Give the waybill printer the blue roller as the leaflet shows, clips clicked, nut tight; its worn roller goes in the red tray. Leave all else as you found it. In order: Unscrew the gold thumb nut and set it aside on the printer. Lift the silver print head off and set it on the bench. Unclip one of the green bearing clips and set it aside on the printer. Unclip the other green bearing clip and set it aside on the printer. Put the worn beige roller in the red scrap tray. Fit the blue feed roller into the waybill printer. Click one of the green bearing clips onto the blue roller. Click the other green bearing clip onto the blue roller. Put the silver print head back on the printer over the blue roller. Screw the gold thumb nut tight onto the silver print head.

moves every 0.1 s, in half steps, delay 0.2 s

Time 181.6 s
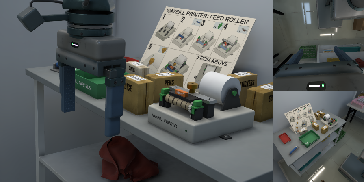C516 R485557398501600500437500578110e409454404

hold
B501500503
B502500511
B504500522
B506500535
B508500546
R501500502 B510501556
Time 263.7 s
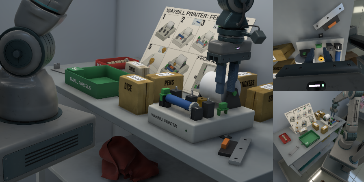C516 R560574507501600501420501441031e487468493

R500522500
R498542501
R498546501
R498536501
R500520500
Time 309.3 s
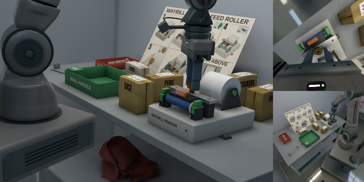C516 R540574514500600500473500596037e472461505

R499498498500372500500
R500500500500372500500
R500500500500372500500
R500500500501372502500
R500500500500372500500
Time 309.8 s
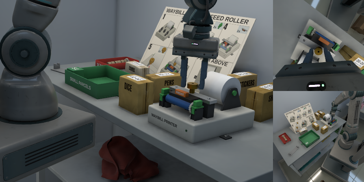C516 R540574514500600500401500517037e472461501

R500500500502374499500
R500500500502372499500
R500500500500392500500
R500500500500424500500
R500500500500458500500
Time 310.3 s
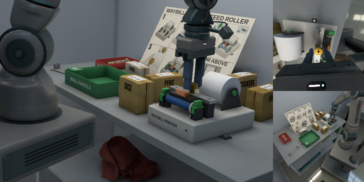C516 R540574514500600500441501419037e473461497

R500500500500480500500
R501500502500492500463
hold
hold
R500500500
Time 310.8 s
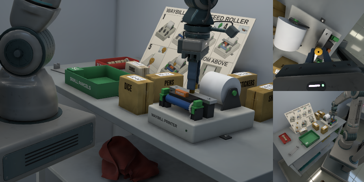C516 R540574514500600500466500406027e474461496

R500500500500508500500
R500500500500522500500
R500500500500552500500
R500500500500590500500
R500500500500616500500e497500508
R500500500500626500500
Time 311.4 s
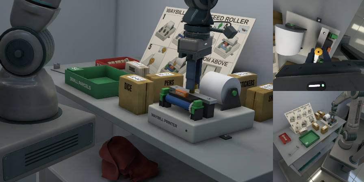C516 R540574514500600500444500417027e473461496

R500500500500628500500
R500500500498628501500
R500500500498626501500
R500500500498626501500
R500500500500628500500
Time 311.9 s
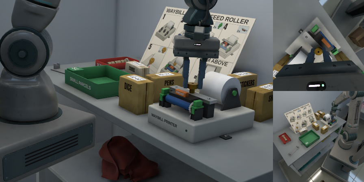C516 R540574514500600500401500512027e473461500

R500500500500628500500
R502500499500628500500
R502500499498628501500
R502500499498626501500
R502500499498626501500
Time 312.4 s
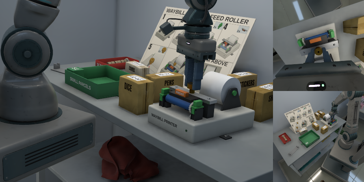C516 R540574514500600500467500595027e472461504

R502500499497628499500
R502500499497628499500
R502500499498628501500
R502500499498628501500
R502500499498608501500
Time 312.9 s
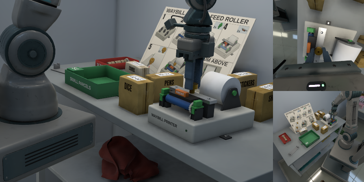C516 R540574514500600500570500571027e471461509

R502500499498576501500
R502500499498554501500
R502500499500550500500
R502500499500554500500e501500502
R502500499500558500500
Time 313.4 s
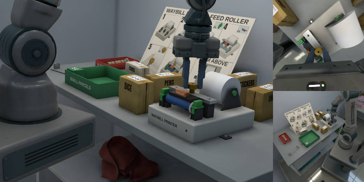C516 R540574514500600500600500505027e471462513

R502500499500560500500
R500500500500560500500
R500500500500558500500
R500500500500556500500
R500500500498548501500
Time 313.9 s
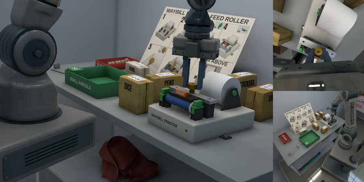C516 R540574514500600500590500457027e471462514

hold
R500500500500512500500
hold
hold
R500500500500504500523
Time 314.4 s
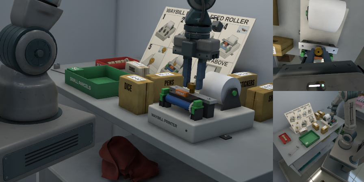C516 R540574514500600500578500437027e471462516

hold
hold
hold
R500486500500498500500
R500464500500496500500
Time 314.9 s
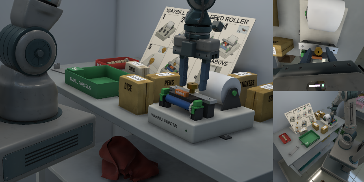C516 R540574514500600500577500436050e470462516

R500438500500482500500
R500422500500458500500
R499414498500440500500
R501414497500434500500
R500426500501440502500
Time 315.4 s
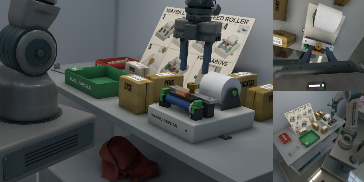C516 R541561514500600500588500452050e465460512

R501446502501454502500
R501468502500472500500
R500486500
hold
hold
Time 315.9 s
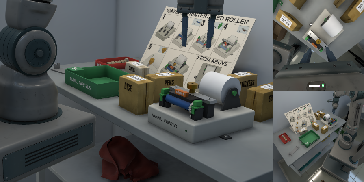C516 R540546514500600500600500490050e459457506

hold
hold
hold
hold
hold
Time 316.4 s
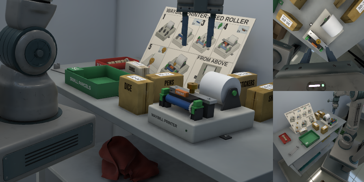C516 R540546514500600500600500490050e458457506

hold
hold
hold
hold
hold
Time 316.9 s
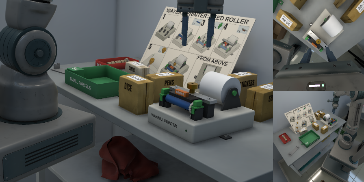C516 R540546514500600500600500490050e458457506

done
